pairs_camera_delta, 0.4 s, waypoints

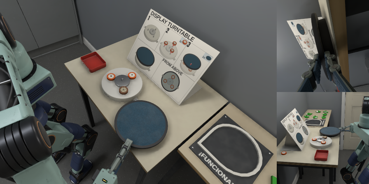R -42 210 676, 46 -68 57, -8 61 79, 11. Base. Camera 696, 8 -61 -79

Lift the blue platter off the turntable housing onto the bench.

rotation rx=-0.4 ry=-0.2 rz=+0.1 grip=+14 | base forward=+0 left=+0 turn_left=+0.0
